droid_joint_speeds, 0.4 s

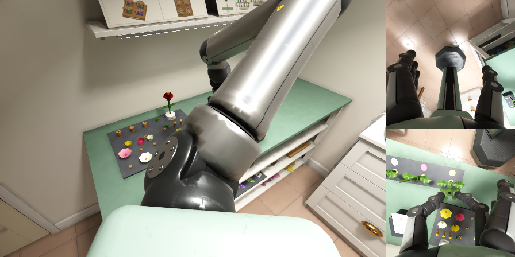R joints 44 146 -87 112 -64 26 3, -28 -638 178, -17 10 -98, 55 84 -1, 19, tips 0 -21 145, 23 91 138, 0 15 147, -23 91 138. L joints 137 12 -114 99 -71 44 -96, 484 33 333, 0 0 -100, 0 -100 0, 126, tips 0 76 145, 23 -74 147, 0 -74 147, -23 -74 147. Torso joints 669. Base. Head -86 41. Camera 58 -87 645, 5 -75 -65, -100 -7 0

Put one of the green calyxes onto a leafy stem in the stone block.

[0.03, -0.04, -0.05, 0.00, 0.03, -0.05, 0.02, 0.97, 0.000, 0.000, 0.000, 0.000, 0.000, 0.000, 0.000, 0.000, 0.000, 0.000, 0.000, 0.000, 0.00, 0.00, 0.00, 0.00, 0.00, 0.00, 0.00, 0.00, 0.000, 0.000, 0.000, 0.000, 0.000, 0.000, 0.000, 0.000, 0.000, 0.000, 0.000, 0.000, 0.000, 0.000, 0.000, 0.000, 0.00, 0.00]
